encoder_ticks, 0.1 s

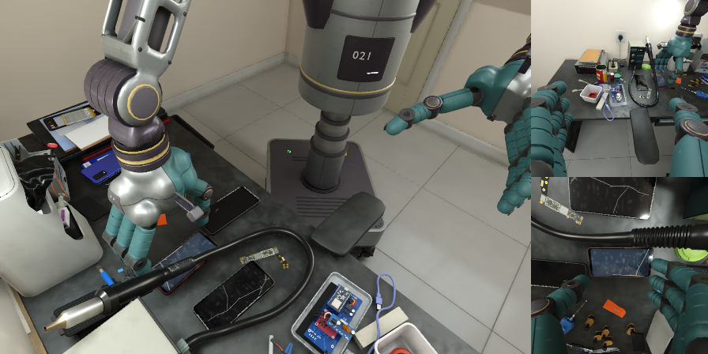R joints 11 64 -30 74 16 38 5, 731 -504 66, 1 3 -100, 76 -65 -1, 124, tips 0 -77 232, 37 75 234, 0 75 234, -37 75 234. L joints 10 49 -9 129 -59 -56 83, 678 34 276, 61 -68 -41, -74 -67 4, 202, tips 0 120 232, 37 -117 234, 0 -117 234, -37 -117 234. Torso joints 217. Camera 1115 -333 646, -71 3 -71, 0 100 5
2173,2772,1710,2893,2232,2481,2107,124,0,-77,232,37,75,234,0,75,234,-37,75,234,2157,2601,1951,3512,1375,1412,2989,202,0,120,232,37,-117,234,0,-117,234,-37,-117,234,217

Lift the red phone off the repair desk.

2155,2785,1692,2890,2224,2472,2128,124,0,-78,232,37,75,234,0,75,234,-37,75,234,2157,2602,1952,3513,1375,1411,2988,202,0,120,232,37,-117,234,0,-117,234,-37,-117,234,217
